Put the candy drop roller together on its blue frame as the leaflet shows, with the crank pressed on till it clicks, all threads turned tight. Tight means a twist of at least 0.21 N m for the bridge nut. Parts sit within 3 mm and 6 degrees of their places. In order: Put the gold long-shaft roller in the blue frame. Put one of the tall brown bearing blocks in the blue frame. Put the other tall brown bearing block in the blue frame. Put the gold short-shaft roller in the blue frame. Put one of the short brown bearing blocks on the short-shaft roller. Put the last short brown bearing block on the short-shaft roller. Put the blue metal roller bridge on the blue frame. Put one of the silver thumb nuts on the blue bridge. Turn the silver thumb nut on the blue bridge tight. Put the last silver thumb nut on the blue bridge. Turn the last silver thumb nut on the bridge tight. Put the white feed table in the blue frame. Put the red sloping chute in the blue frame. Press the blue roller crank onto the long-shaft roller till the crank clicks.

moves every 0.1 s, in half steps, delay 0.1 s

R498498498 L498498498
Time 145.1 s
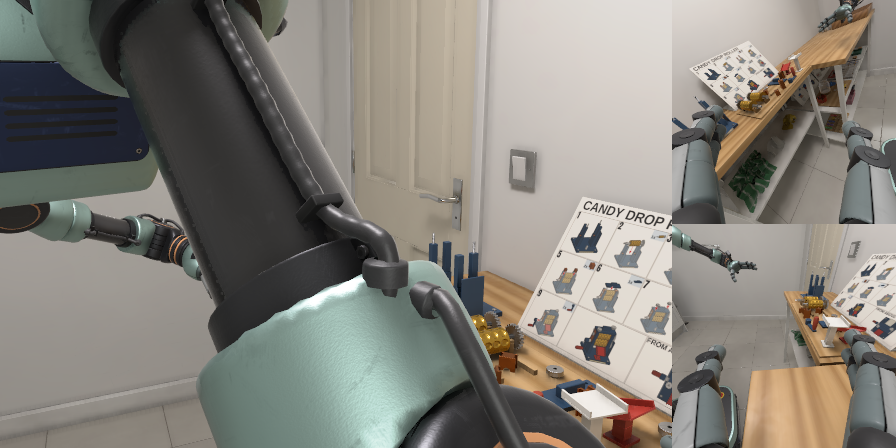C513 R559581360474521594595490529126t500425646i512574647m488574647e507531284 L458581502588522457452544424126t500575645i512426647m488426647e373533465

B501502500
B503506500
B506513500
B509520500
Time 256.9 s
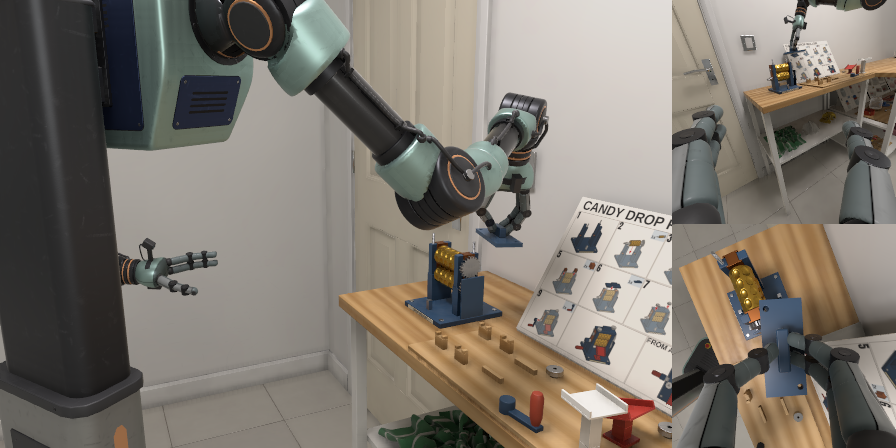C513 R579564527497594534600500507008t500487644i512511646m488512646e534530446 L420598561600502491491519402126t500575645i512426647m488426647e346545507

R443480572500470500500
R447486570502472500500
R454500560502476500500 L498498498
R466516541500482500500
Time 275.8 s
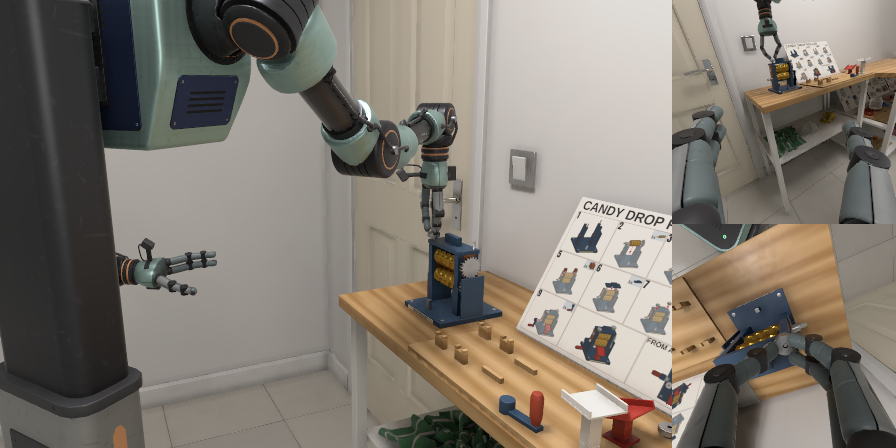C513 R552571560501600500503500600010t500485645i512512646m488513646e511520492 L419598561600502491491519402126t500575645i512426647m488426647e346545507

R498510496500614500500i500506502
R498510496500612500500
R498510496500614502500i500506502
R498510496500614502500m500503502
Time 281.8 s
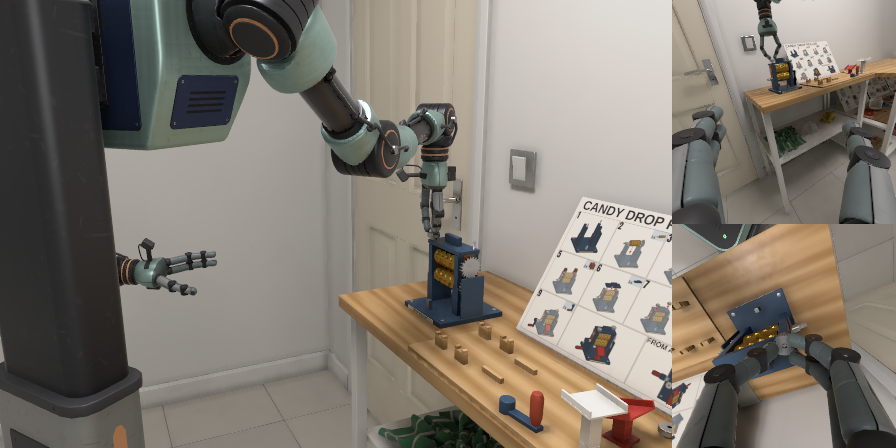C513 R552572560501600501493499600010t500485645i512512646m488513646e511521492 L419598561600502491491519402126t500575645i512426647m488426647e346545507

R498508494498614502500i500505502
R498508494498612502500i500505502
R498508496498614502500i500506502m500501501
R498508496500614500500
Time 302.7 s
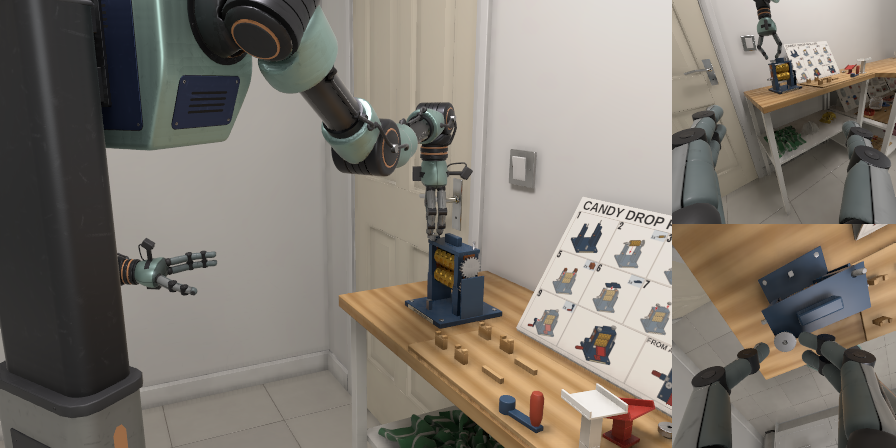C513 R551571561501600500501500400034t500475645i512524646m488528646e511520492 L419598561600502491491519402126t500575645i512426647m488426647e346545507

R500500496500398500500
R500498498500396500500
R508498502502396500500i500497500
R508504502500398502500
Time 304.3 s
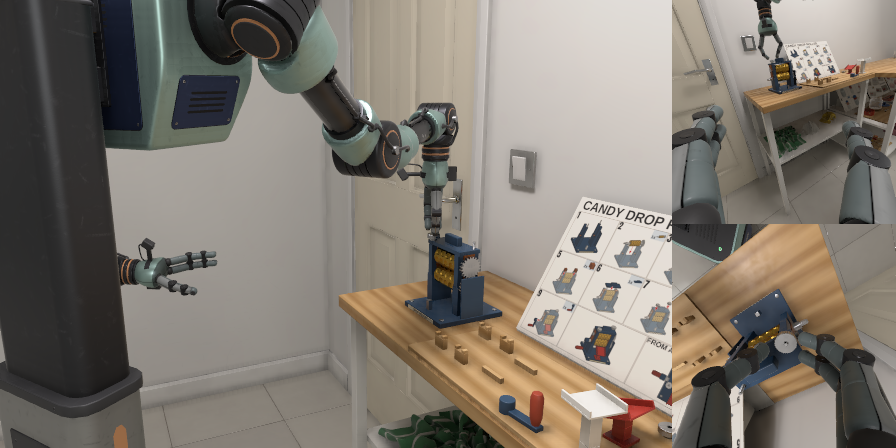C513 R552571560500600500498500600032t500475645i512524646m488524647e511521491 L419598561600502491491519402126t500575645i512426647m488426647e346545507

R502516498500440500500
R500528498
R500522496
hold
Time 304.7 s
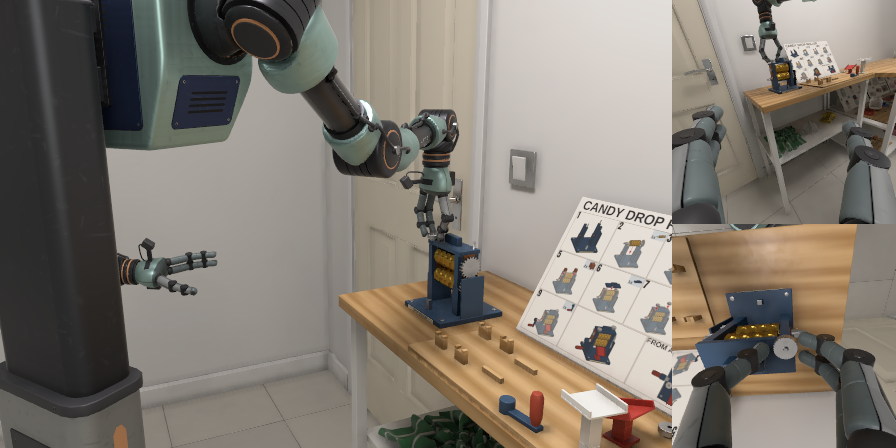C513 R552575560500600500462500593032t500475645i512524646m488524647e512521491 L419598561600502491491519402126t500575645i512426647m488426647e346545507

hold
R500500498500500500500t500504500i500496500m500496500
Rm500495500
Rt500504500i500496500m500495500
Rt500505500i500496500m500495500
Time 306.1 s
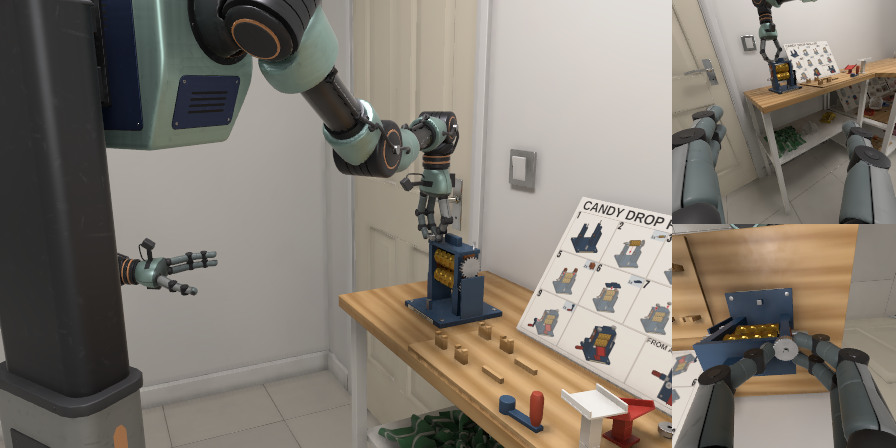C513 R552576560500600500462500593018t500482644i512519646m488516646e512521491 L420598561600502491491519402126t500575645i512426647m488426647e346545507

R498498496500504500500t500522490i500482493m500483493
R498498496500524500500t500524488i500480492m500481492
R498498496500544500500
R498498496500556500500
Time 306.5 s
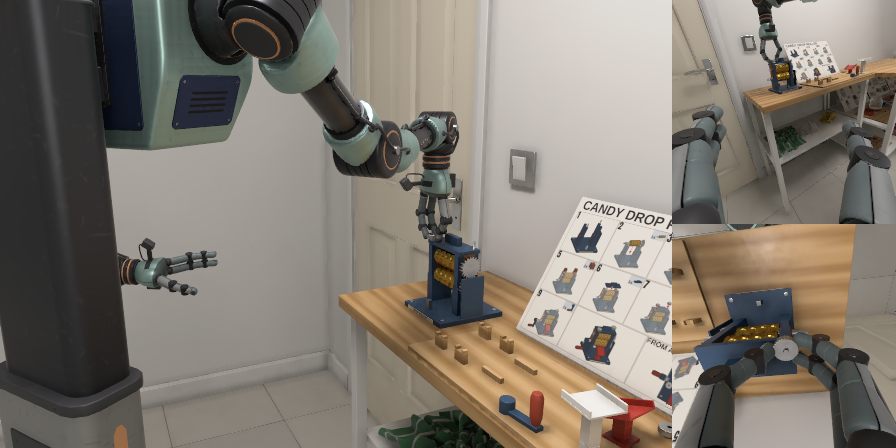C513 R552576560500600500465500594018t500482644i512518646m488516646e512521491 L420598561600502491491519402126t500575645i512426647m488426647e346545507

R498498496500554500500i500481493
R498498496500542500500
R498498496500528500500
R498498496500520500500
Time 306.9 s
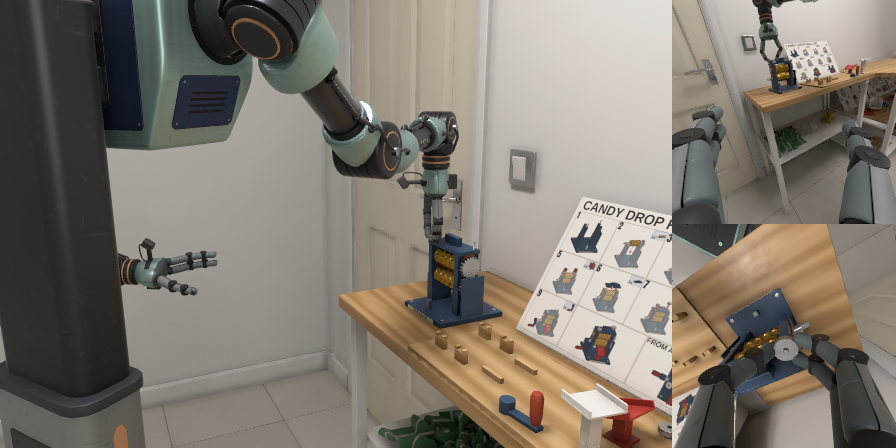C513 R552576560500600500506500600017t500482644i512518646m488516646e511521491 L420598561600502491491519402126t500575645i512426647m488426647e346545507

R498498496500518500500t500523489m500482493
R498498496500518500500
R498498496500520500500
R498498496500534500500
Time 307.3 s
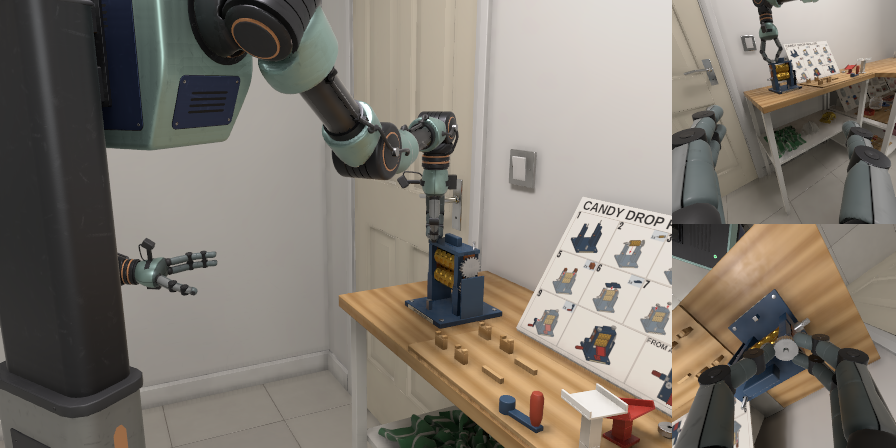C513 R552576560501600500520499598017t500483644i512518646m488516646e511521491 L419598561600502491491519402126t500575645i512426647m488426647e346545507

R498498496500550500500
R498498498500556500500
R498498498500556500500
R498498496500556500500
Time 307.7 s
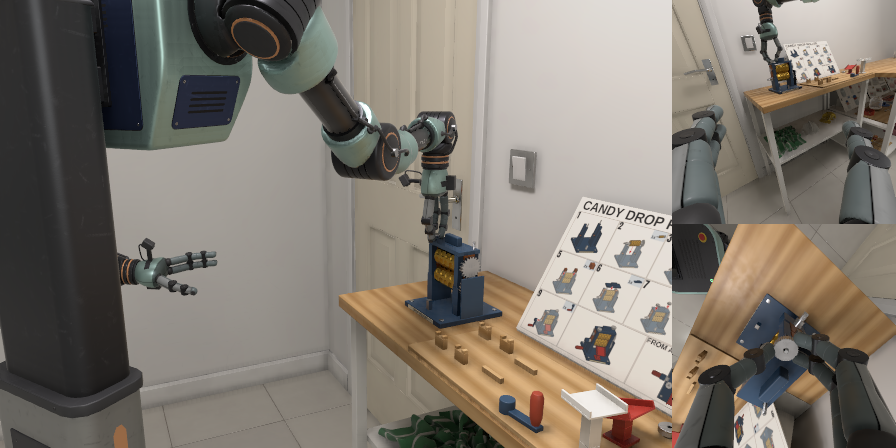C513 R552576560501600500551499586017t500482644i512518646m488516646e511521491 L419598561600502491491519402126t500575645i512426647m488426647e346545507

R498498496500556502500t500522490i500484493
R500498496500556502500t500521490i500485494m500481492
R500500494500556500500
R500500494500542500500
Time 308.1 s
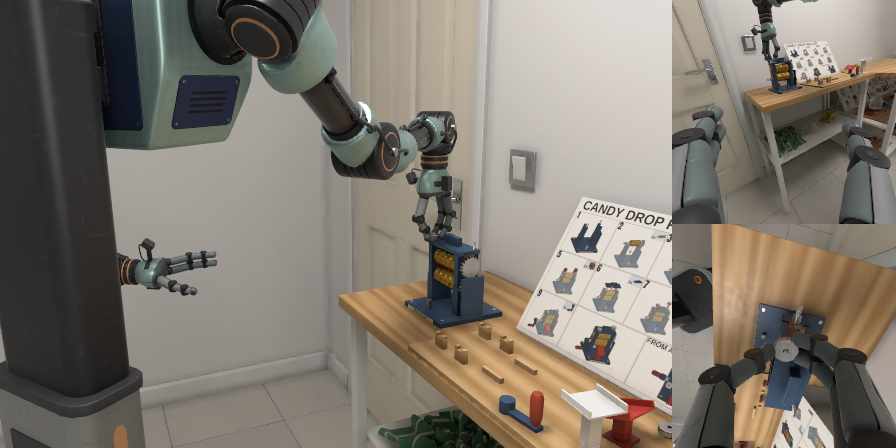C513 R551576560500600500581499559017t500482644i512517646m488517646e511521491 L419598561600502491491519402126t500575645i512426647m488426647e346545507

R500498494500528500500
R500498494500520502500
R500498496500496500500
hold
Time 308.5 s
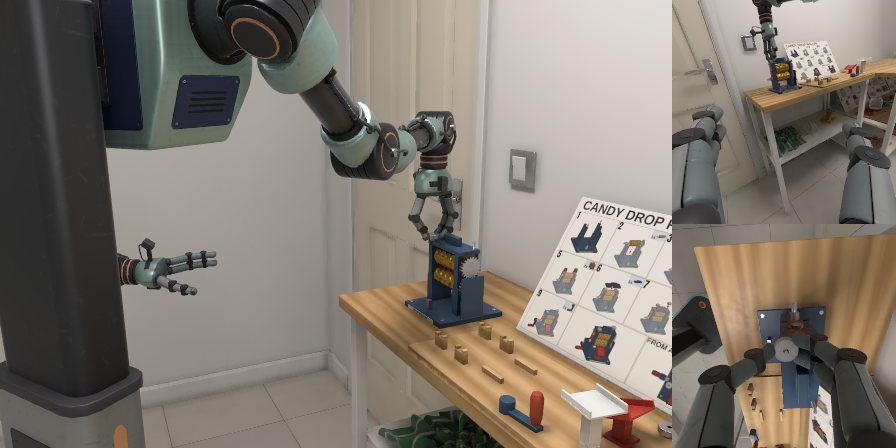C513 R551576561501600500593499538017t500483644i512517646m488517646e511521491 L419598561600502491491519402126t500575645i512426647m488426647e346545507

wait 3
Rt500516494i500488496m500486495
Rt500505498i500496499m500495499
Rt500499500i500501500m500501500
Rt500498500i500502500m500502500
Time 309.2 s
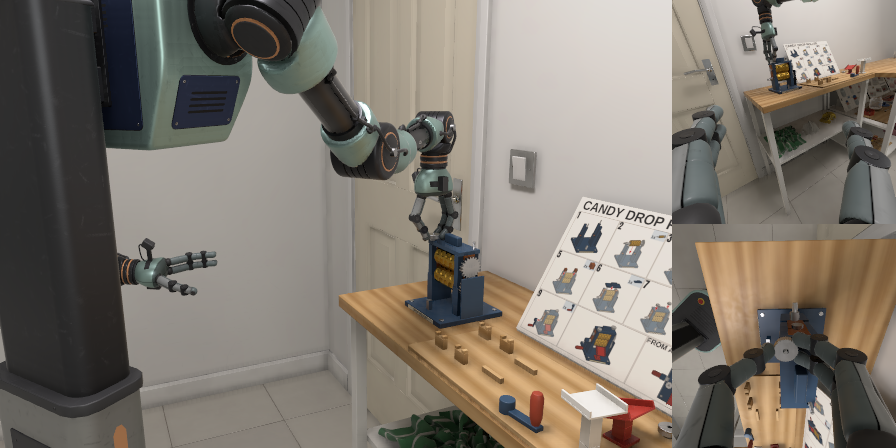C513 R551576561501600500591499543019t500482645i512517646m488518647e511521491 L419598561600502491491519402126t500575645i512426647m488426647e346545507

Rt500497500i500503500m500503500
Rt500496500i500504500m500504500
hold
Rt500499500m500504500
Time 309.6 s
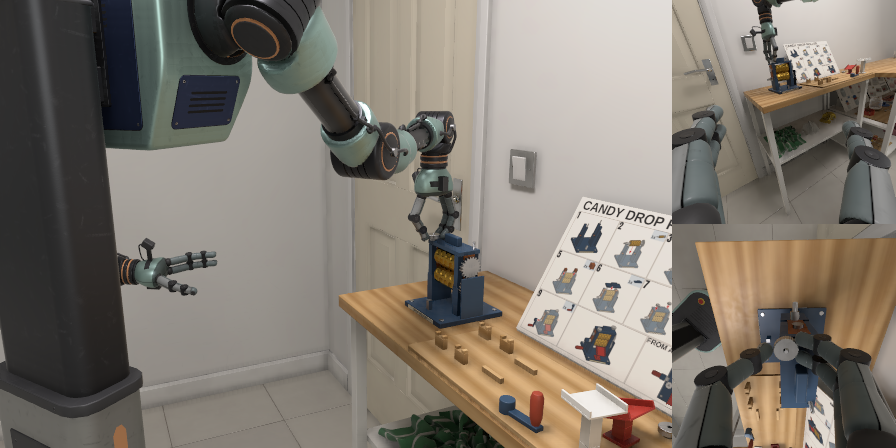C513 R551576560501600500591499542026t500478645i512521646m488521646e511521491 L419598561600502491491519402126t500575645i512426647m488426647e346545507

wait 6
R500500496
hold
Rm500499500
hold
hold
R502498496500500502500i500500499
R502496498500494502500m500499500
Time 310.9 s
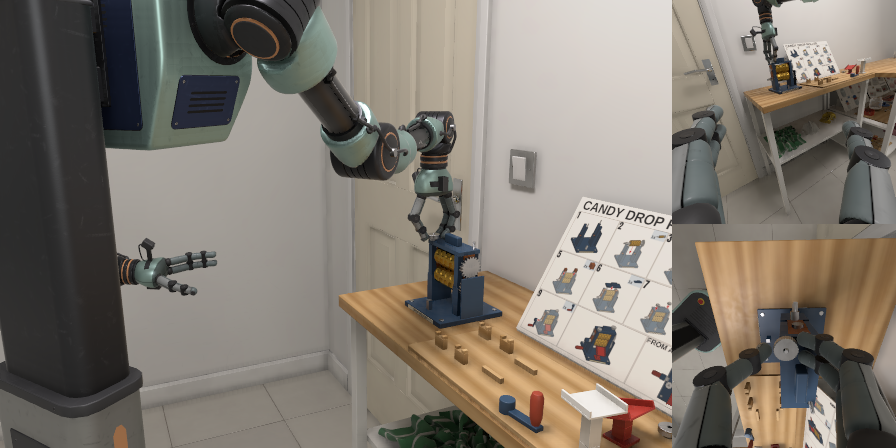C513 R551576560501600500591499542028t500478645i512522646m488523646e511521491 L419598561600502491491519402126t500575645i512426647m488426647e346545507

R502496498500458502500m500499500
R502496498500420502500i500501500m500501500
R502498496500404500500t500499500i500501501
R502498496500398500500t500498500
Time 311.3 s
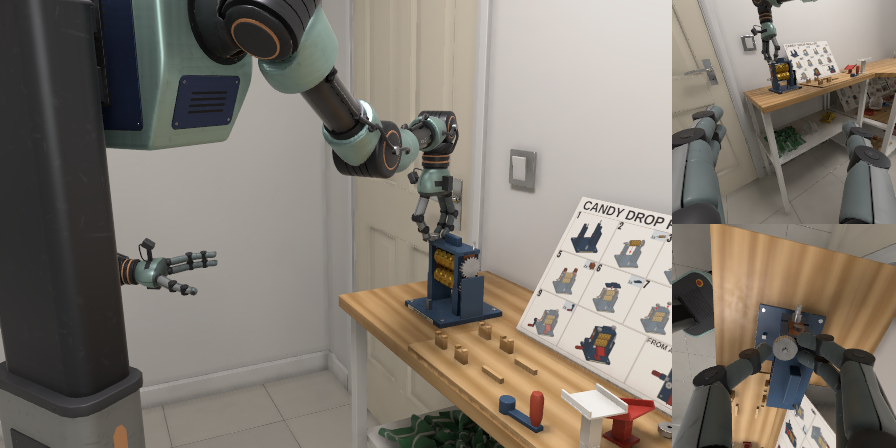C513 R552575560500600500574500567028t500478645i512522645m488523646e512521491 L420598561600502491491519402126t500575645i512426647m488426647e346545507

R502498498500398500500t500498501i500501501
R502496498500400500500
R500498498502398500500
R500498498502406500500
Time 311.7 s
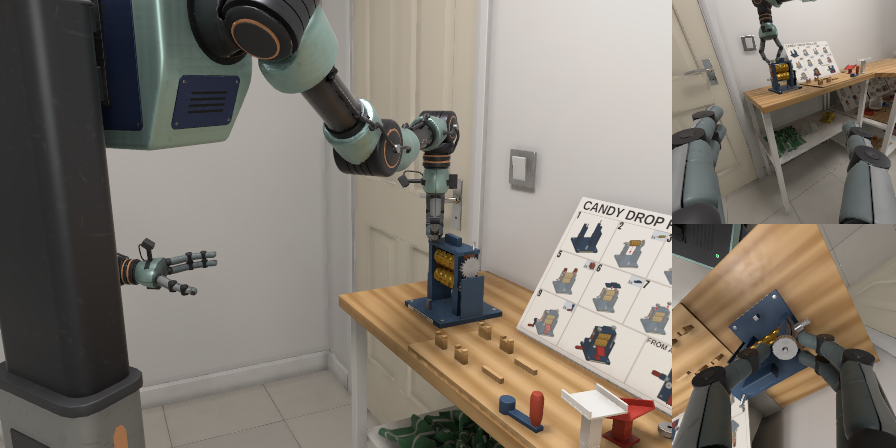C513 R552575560500600500507500600031t500476645i512524647m488524646e512520492 L419598561600502491491519402126t500575645i512426647m488426647e346545507

R500498498500442500500
hold
R500498498
R500498498500500500500t500504500i500496500m500497500
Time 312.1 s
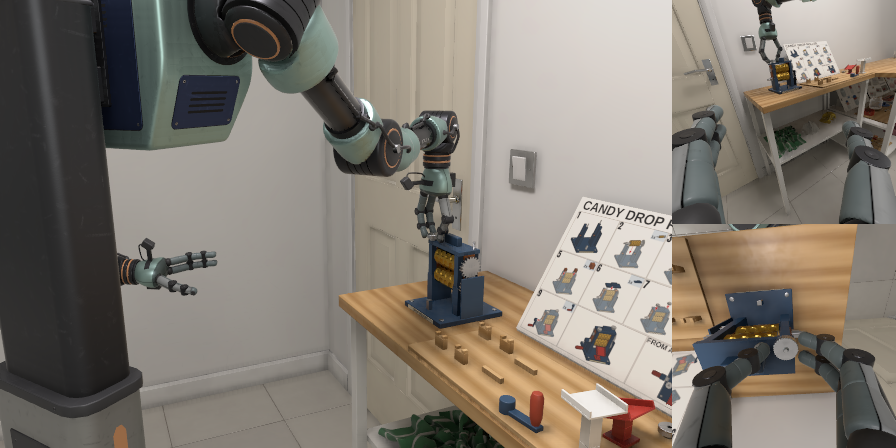C513 R552575560500600500463500593031t500475646i512524647m488524646e512520492 L419598561600502491491519402126t500575645i512426647m488426647e346545507

Rt500505500i500495500m500496500
Rt500505500i500495500m500496500
Rt500505500i500495500m500496500
Rt500502500i500499500m500496500
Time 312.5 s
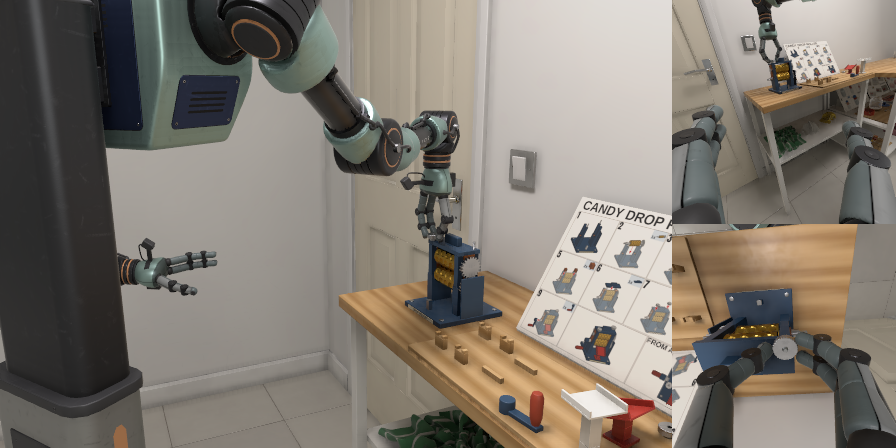C513 R552575560500600500462500593025t500479646i512521647m488521646e512520492 L419598561600502491491519402126t500575645i512426647m488426647e346545507

Rt500500499m500496501
Rt500507497i500495498m500497499
Rt500518493i500485495m500489496
Rt500521491i500484494m500487494
Rt500519492i500485495m500488495
Rt500517493m500489496
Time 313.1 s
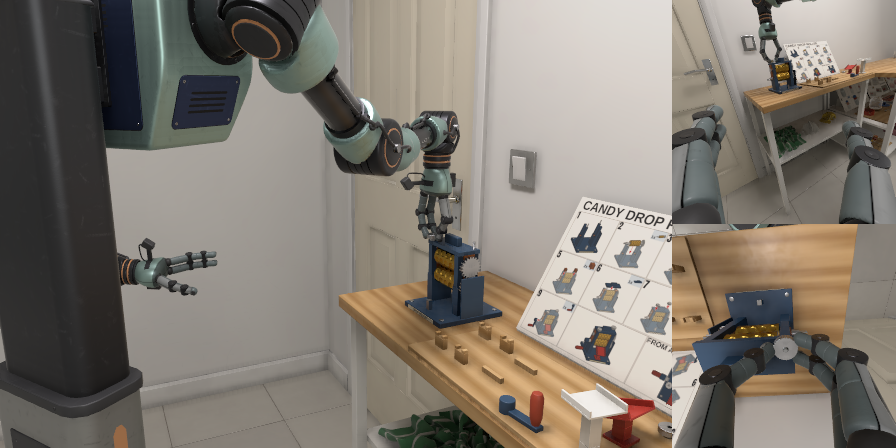C513 R552576560500600500463500593018t500483645i512518646m488516646e512520492 L420598561600502491491519402126t500575645i512426647m488426647e346545507

Ri500486495m500490496
Rt500516494m500491497
Rt500515494i500487496
hold
R498496496500508500500
R498496496500522500500
R498498496500530500500t500514495m500491497
R498498496500534500500t500515494
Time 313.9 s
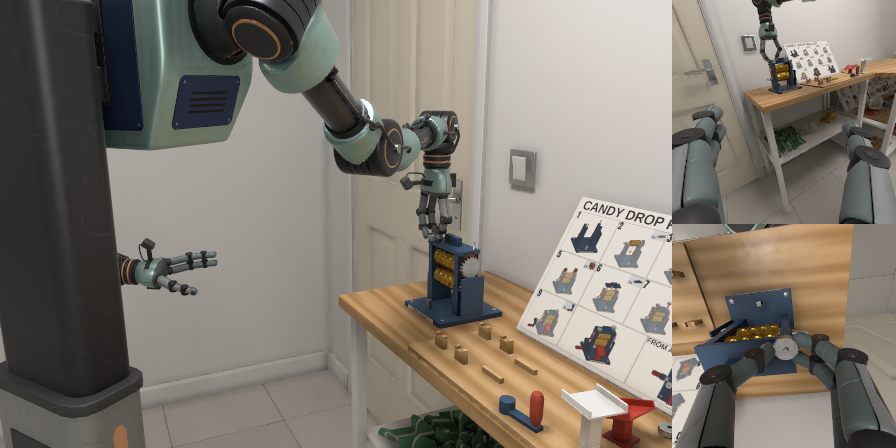C513 R552576560500600500470500595018t500482645i512518647m488517646e512520492 L420598561600502491491519402126t500575645i512426647m488426647e346545507

R498498498500536500500t500517493i500486495m500489496
R498498498500536500500t500519492i500484494m500488495
R498498498500530500500m500487495
R498498498500520500500m500488495
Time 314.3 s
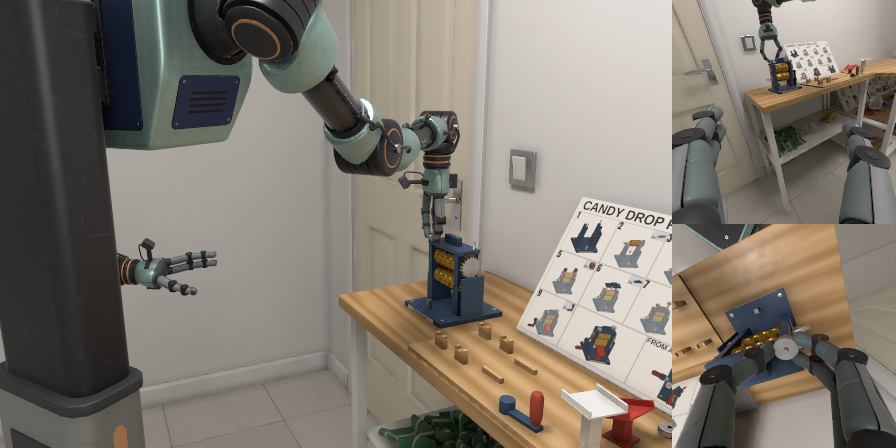C513 R552576560499600500492500600018t500482645i512518647m488516646e512520492 L419598561600502491491519402126t500575645i512426647m488426647e346545507

R498496498500514500500
R498498498500514500500
R500498498502512498500
R500496498502512498500
